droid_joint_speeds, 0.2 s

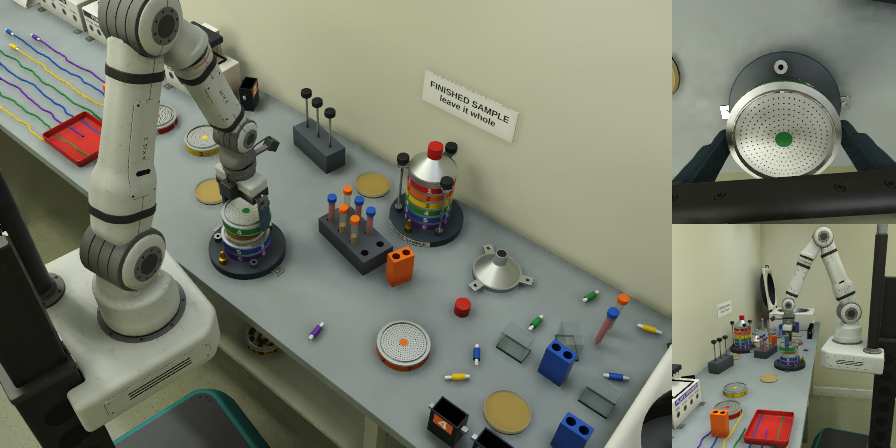R joints -20 17 142 1 21 8, 362 109 119, 0 0 -100, 19 -98 0, 107. Torso joints 531. Base. Camera -146 -852 1203, 43 54 -72, 79 -62 0

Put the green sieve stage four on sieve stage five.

[0.00, 0.10, 0.10, 0.01, -0.19, 0.00, 0.12, 0.000, 0.000, 0.000, 0.00]
